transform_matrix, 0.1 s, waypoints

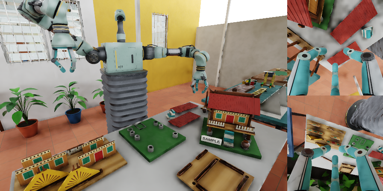R 376 -361 439, 0 0 -100, 0 100 0, 25, tips 0 -22 146, 17 10 146, -17 10 146. L 374 457 211, 0 -1 -100, -4 -100 1, 51, tips 0 33 147, 29 -17 147, -29 -17 147. Base. Camera 1104 -328 530, -86 40 -33, 43 90 -2
right matrix: -1.000 0.002 -0.001 0.376 0.002 1.000 0.001 -0.361 0.001 0.001 -1.000 0.439; gripper: 0.025; thumb: 0.000 -0.022 0.146; index: 0.017 0.010 0.146; middle: -0.017 0.010 0.146
left matrix: 0.999 -0.036 0.001 0.374 -0.036 -0.999 -0.006 0.457 0.001 0.006 -1.000 0.211; gripper: 0.051; thumb: 0.000 0.033 0.147; index: 0.029 -0.017 0.147; middle: -0.029 -0.017 0.147
base: 0.000 0.000 0.000

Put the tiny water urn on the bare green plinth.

right matrix: -1.000 0.002 0.000 0.376 0.002 1.000 0.001 -0.361 0.000 0.001 -1.000 0.439; gripper: 0.030; thumb: 0.000 -0.023 0.147; index: 0.020 0.011 0.147; middle: -0.020 0.011 0.147
left matrix: 1.000 0.001 -0.001 0.361 0.001 -1.000 0.001 0.533 -0.001 -0.001 -1.000 0.176; thumb: 0.000 0.034 0.147; middle: -0.030 -0.017 0.147
